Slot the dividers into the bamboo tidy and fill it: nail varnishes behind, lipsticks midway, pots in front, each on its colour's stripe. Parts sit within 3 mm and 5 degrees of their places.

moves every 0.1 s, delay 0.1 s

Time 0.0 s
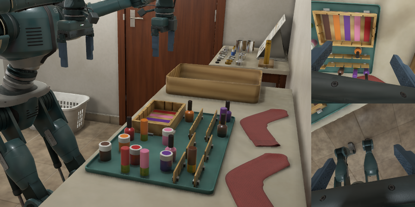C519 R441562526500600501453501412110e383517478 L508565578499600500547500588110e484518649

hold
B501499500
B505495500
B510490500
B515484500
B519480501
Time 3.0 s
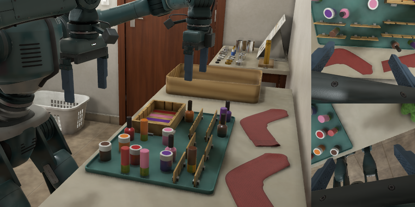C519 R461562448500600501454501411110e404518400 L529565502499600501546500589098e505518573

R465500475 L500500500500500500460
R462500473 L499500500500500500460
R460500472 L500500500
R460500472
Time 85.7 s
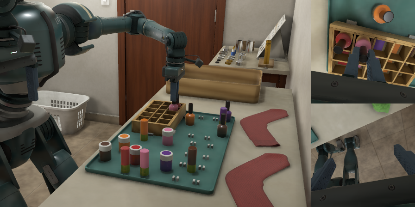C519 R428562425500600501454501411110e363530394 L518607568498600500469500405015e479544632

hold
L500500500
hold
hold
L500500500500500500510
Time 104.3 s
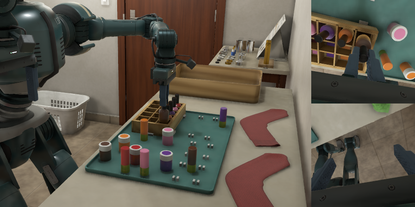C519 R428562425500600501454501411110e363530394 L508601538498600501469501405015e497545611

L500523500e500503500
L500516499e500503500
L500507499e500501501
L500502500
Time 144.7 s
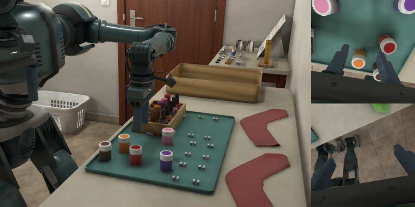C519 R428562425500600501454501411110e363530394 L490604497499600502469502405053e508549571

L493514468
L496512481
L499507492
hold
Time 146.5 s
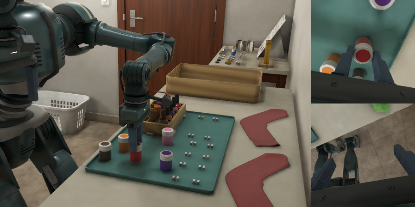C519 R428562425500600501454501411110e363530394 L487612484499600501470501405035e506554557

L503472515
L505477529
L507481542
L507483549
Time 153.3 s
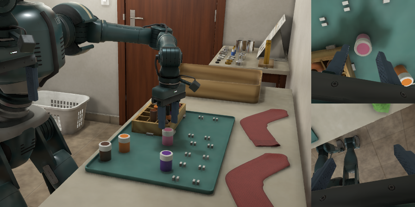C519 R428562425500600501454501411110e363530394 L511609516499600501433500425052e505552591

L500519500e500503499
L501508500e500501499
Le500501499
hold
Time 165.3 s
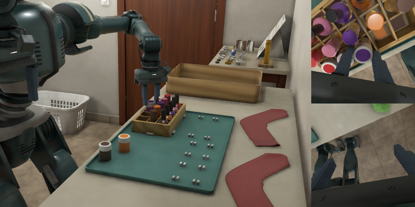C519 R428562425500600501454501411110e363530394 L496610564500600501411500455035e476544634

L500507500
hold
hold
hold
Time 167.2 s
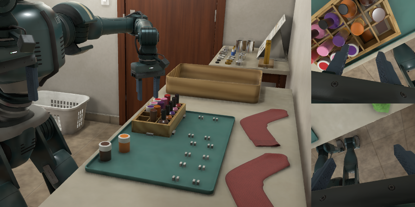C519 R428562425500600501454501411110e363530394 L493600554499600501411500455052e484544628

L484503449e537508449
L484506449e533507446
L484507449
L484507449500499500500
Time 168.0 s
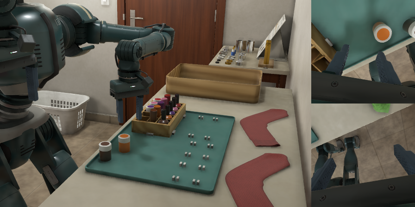C519 R428562425500600501454501411110e363531394 L479606510500600502412501453052e508552577

L494510482
L498506492
hold
hold
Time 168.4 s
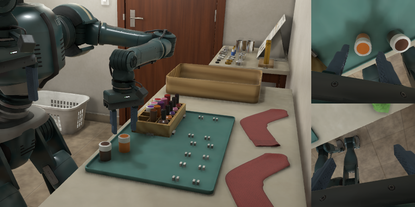C519 R428562425500600501454501411110e363531394 L477609503499600502412500453052e507554572

hold
hold
L500511500
L500521501500500500477
L500519501
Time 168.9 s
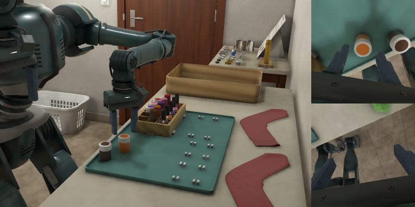C519 R428562425500600501454501411110e363531394 L477612503499600501412500453051e507556572

L501509500
hold
hold
L500502500
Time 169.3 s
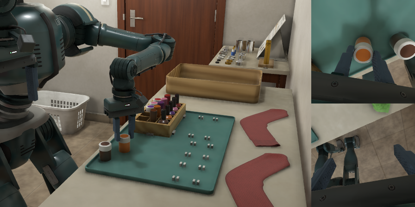C519 R428562425500600501454501411110e363531394 L477615503499600501412500453035e507557572

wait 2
L500495500
L500487500
L500478500
L501474503
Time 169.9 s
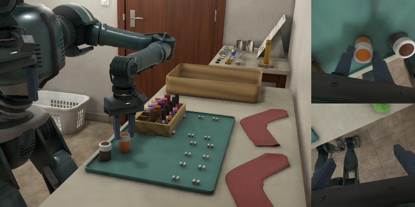C519 R428562425500600501454501411110e363531394 L477612503499600501412500453035e507555572

L504477513
L508483526
L512487539
L515490546e491489552
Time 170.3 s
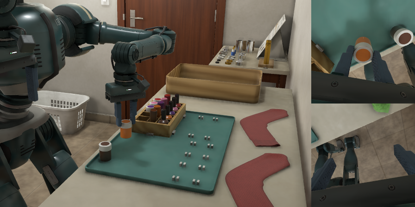C519 R428562425500600501454501411110e363531394 L480603511499600501412500453035e507551583

L516492550500501500500e486488559
L516495550
L516497551501501500500
L516497550
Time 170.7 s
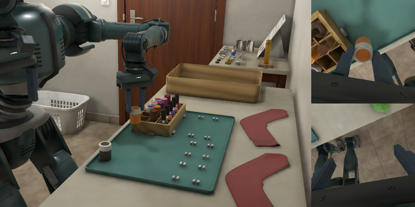C519 R428562425500600501454501411110e363531394 L485601529499600500411499454035e502547602

L515501549501501500500
L514503544
L510505532
L507506519
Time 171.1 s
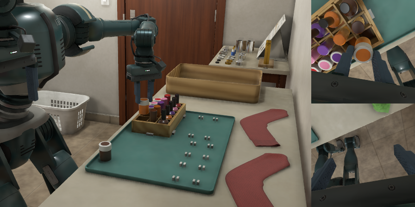C519 R428562425500600501454501411110e363531394 L491601549498600501411499455035e489546623

L503505508
hold
L500500500
hold
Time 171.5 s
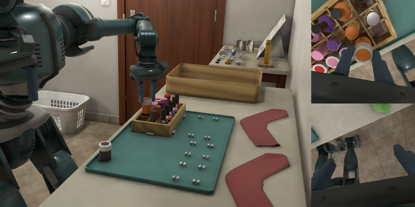C519 R428562425500600501454501411110e363531394 L493602554498600501411499455035e484545627

hold
L500510500
L500520500499500499500
L500525500
L500522501e500502498
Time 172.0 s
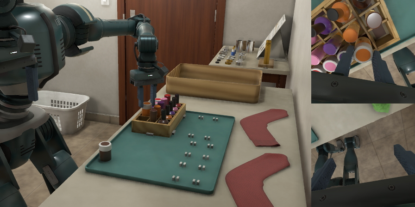C519 R428562425500600501454501411110e363531394 L493608554499600501411499455035e484546627

L500515500
L500508500
hold
hold
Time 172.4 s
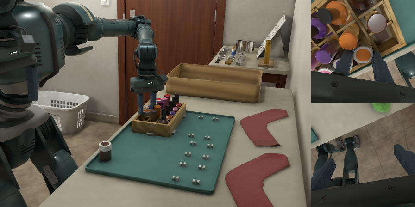C519 R428562425500600501454501411110e363530394 L493613554499600500411499455035e484547627

L500500500500500500510
L500500500500500500508
hold
hold
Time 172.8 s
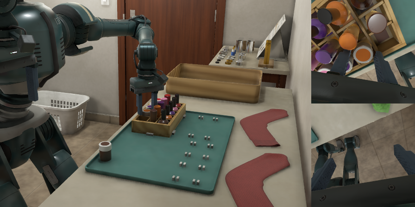C519 R428562425500600501454501411110e363531394 L493613554499600500411499455043e484547627

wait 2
L500493500
L500486500
L500478500
L498474497500500501509
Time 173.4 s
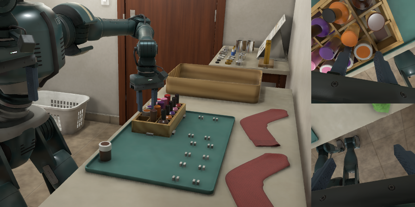C519 R428562425500600501454501411110e363530394 L493609554499600500411499455043e484547628

L494476486
L489483474
L483490462
L480494455e535503451
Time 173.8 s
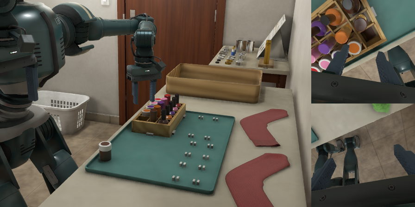C519 R428562425500600501454501411110e363530394 L489600544499600500411499455052e492546619

L478498451500499500500e534504443
L478500451e529504439
L478502451e524505440
L478504452
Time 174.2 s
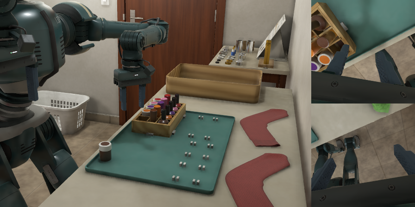C519 R428562425500600501454501411110e363530394 L480600524499600501411500454052e505548594

L478505452500499500500
L478505452
L478507452
L479509453
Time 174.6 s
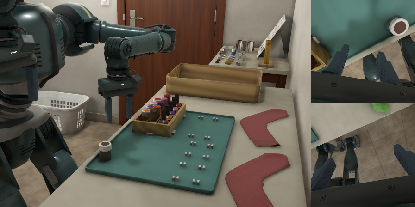C519 R428562425500600501454501411110e363531394 L471602504500600502412501453052e508551569

L482511459
L485511466
L491512480
L497512492
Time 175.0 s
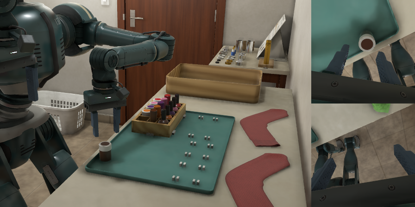C519 R428562424500600501454501411110e363531394 L465607490500600502412501453052e505554553

L500508499
hold
hold
hold
hold
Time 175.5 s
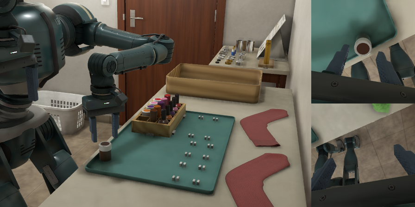C519 R428562425500600501454501411110e363531394 L465609490500600501412500453052e505555553

L500511500
L500521499500499500477
L500519500
L500509500
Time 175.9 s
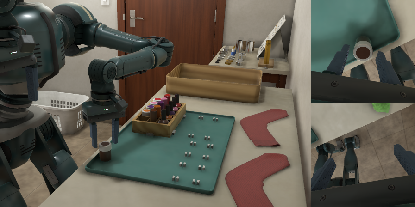C519 R428562425500600501454501411110e363531394 L465615489500600501412500452042e504558553

hold
L500501500
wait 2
L500493500
L500485500
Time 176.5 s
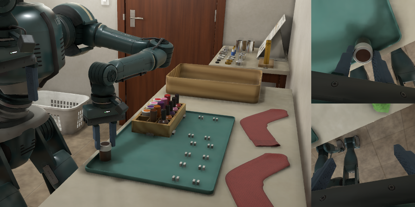C519 R428562425500600501454501411110e363531394 L465615489500600501412500452035e504558553

L501477501
L502474505
L508477518
L515483531500501501500
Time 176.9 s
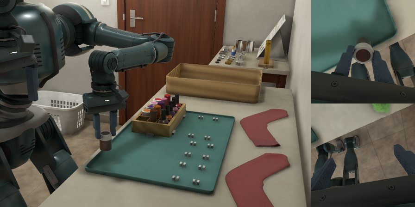C519 R428562424500600501454501411110e363531394 L466605492500600501412500452035e506553556

L520488543
L523491549501501500500
L524493551e499491561
L524495552e493490563
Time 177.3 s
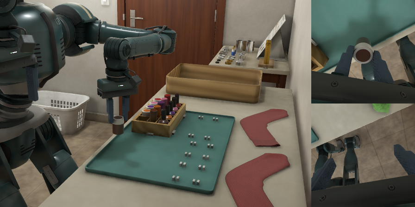C519 R428562425500600501454501411110e363530394 L475601512499600501411500454035e508550579

L524497552500501500500
L524499552
L524501550
L522503546501500499500
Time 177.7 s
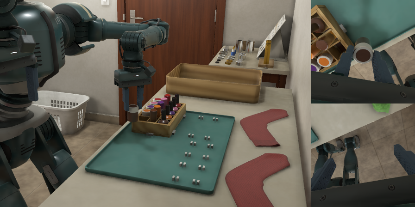C519 R428562425500600501454501411110e363530394 L485600533499600500411499454035e500547607

L516505534
L510506521
L505505509
L502502503
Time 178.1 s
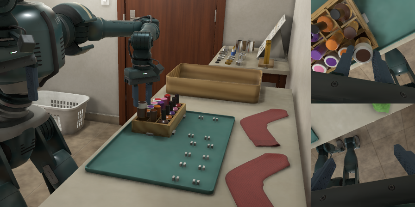C519 R428562425500600501454501411110e363530394 L490602543499600501411500454035e493547617

L500500500500501500500
L500500500
L500500500500500500500
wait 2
L500502500
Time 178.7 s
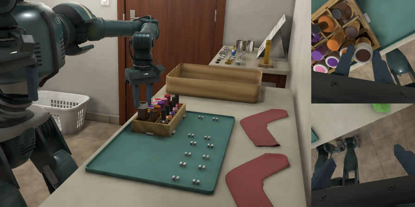C519 R428562425500600501454501411110e363530394 L490602543499600501411500455035e493547618

L501505500499500500500
L501512500
L500518500
L499521500
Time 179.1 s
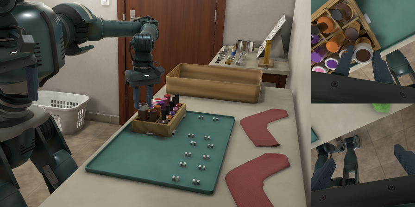C519 R428562425500600501454501411110e363530394 L490606543499600500411500455035e492548618

L500520500
L500514500
L500507500
hold
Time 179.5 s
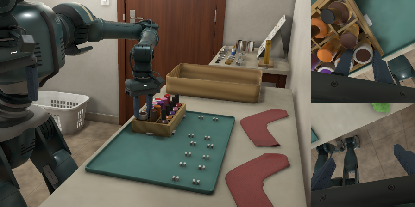C519 R428562425500600501454501411110e363530394 L490613543499600500411500455035e492551618

hold
L500500500
hold
L500500500500500500510
L500500500500500500508
hold
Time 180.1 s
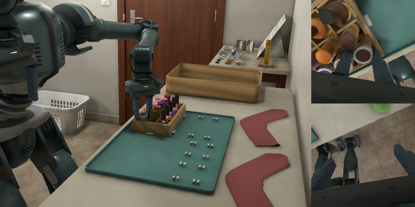C519 R428562425500600501454501411110e363530394 L490613543499600500411500455036e492551618

hold
hold
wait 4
L500492500
L500482500
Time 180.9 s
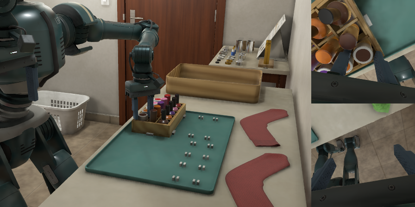C519 R428562425500600501454501411110e363530394 L490613543499600500411500455043e492550618

L500466500e501485501
L500454500500500500540
L500447500500500500540
L500449500500500501540
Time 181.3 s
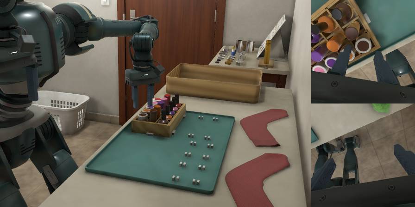C519 R428562425500600501454501411110e363530394 L490598543500600500411500455048e492544618

L500460500500500501540
L500474500500500500540
L500488500501500500540
hold
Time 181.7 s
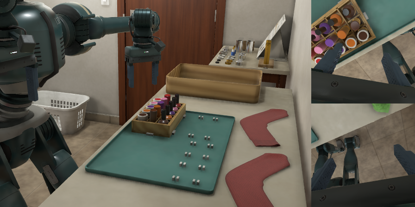C519 R428562425500600501454501411110e363530394 L490584543500600500411499455080e493540618

hold
hold
hold
hold
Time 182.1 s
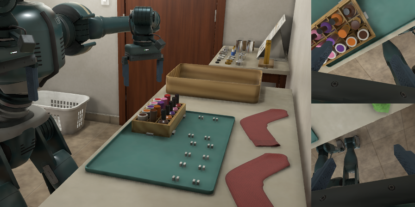C519 R428562425500600501454501411110e363530394 L490583543499600501411500455110e494540617

hold
hold
hold
hold
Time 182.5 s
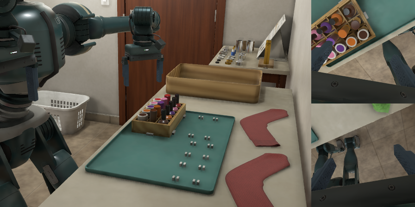C519 R428562425500600501454501411110e363530394 L490583543499600501411500455110e494540617

hold
hold
hold
hold
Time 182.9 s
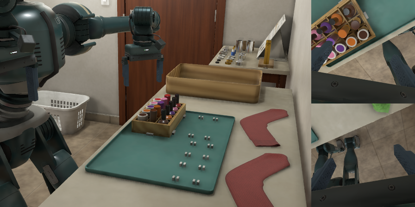C519 R428562425500600501454501411110e363530394 L490583543499600501411500455110e494540617

done
